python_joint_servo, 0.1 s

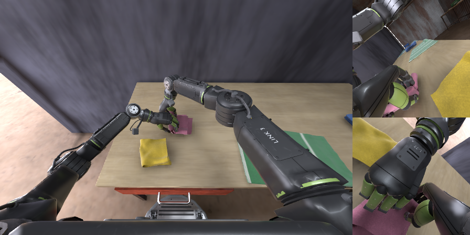R joints 84 -6 -100 37 102 -71 -49, 565 27 834, 1 -43 -90, 0 90 -43, 29, tips 15 25 124, 21 69 125, 4 69 125, -13 69 122, -28 70 109. L joints 40 29 -46 85 100 -62 -65, 468 22 835, 1 -44 -90, 0 90 -44, 26, tips 15 -26 124, 21 -66 125, 4 -66 125, -13 -65 122, -28 -67 110. Torso joints 391. Base. Head 0 49. Camera 102 1 1357, 66 0 -75, 0 -100 0
right.servo_j([1.458, -0.102, -1.748, 0.650, 1.779, -1.237, -0.857])
right.gripper.move(0.029)
right.move_thumb(0.015, 0.025, 0.124)
right.move_index(0.021, 0.069, 0.125)
right.move_middle(0.004, 0.069, 0.125)
right.move_ring(-0.013, 0.069, 0.122)
right.move_little(-0.028, 0.070, 0.109)
left.servo_j([0.703, 0.506, -0.798, 1.489, 1.753, -1.088, -1.129])
left.gripper.move(0.026)
left.move_thumb(0.015, -0.026, 0.124)
left.move_index(0.021, -0.066, 0.125)
left.move_middle(0.004, -0.066, 0.125)
left.move_ring(-0.013, -0.065, 0.122)
left.move_little(-0.028, -0.067, 0.110)
torso.move(0.391)
base.move(0.000, 0.000, 0.000)
head.move(0.000, 0.850)

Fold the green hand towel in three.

right.servo_j([1.458, -0.102, -1.748, 0.651, 1.780, -1.237, -0.857])
right.gripper.move(0.033)
right.move_thumb(0.015, 0.023, 0.124)
right.move_index(0.021, 0.070, 0.125)
right.move_middle(0.004, 0.070, 0.125)
right.move_ring(-0.013, 0.070, 0.122)
right.move_little(-0.028, 0.072, 0.109)
left.gripper.move(0.031)
left.move_thumb(0.015, -0.025, 0.124)
left.move_index(0.021, -0.069, 0.125)
left.move_middle(0.004, -0.070, 0.125)
left.move_ring(-0.012, -0.069, 0.121)
left.move_little(-0.027, -0.072, 0.109)
